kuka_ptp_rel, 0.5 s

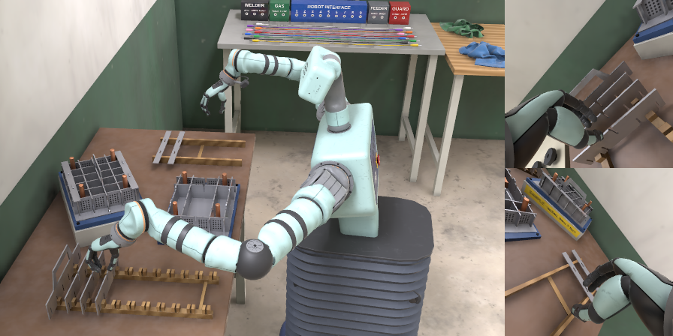R joints 55 86 -21 111 112 -85 42, 519 -311 170, 0 0 -100, 92 40 0, 31, tips 13 17 104, 18 61 105, 3 61 105. L joints 52 82 -28 88 86 -73 51, 609 467 100, 8 2 -100, -98 -18 -8, 14, tips 13 -26 105, 18 -53 106, 4 -53 105. Torso joints 180. Base. Camera 18 1536 1105, 17 -84 -52, -98 -20 0

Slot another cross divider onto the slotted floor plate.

R: PTP_REL {A1 -0.05, A2 0.03, A3 0.03, A4 0.00, A5 0.01, A6 0.03, A7 -0.03}
R: GRIP(31.2)
L: PTP_REL {A1 -3.88, A2 -1.73, A3 -0.19, A4 -0.75, A5 -3.44, A6 5.35, A7 -1.85}
